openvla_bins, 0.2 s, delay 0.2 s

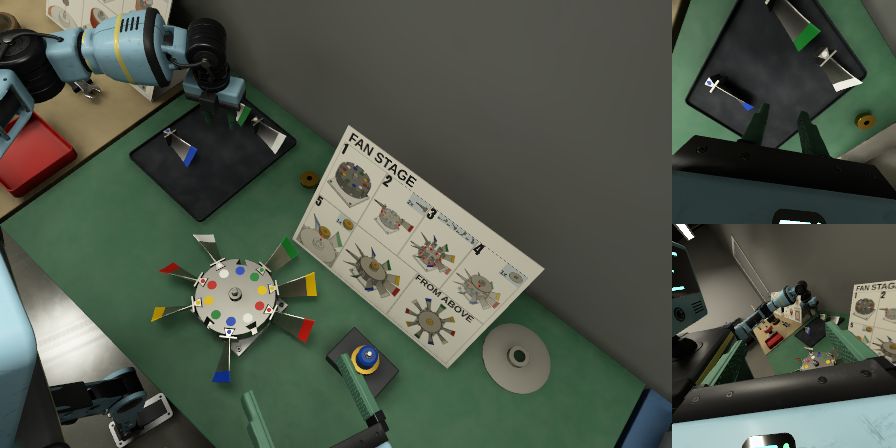R -39 177 537, -44 -79 43, 83 -18 52, 110. L -249 -225 1051, -9 45 89, 97 23 -2, 40. Base. Camera 1828, 9 -45 -89

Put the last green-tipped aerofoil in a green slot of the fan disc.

128 128 128 128 128 128 255 126 101 147 132 102 77 94 128 128 128
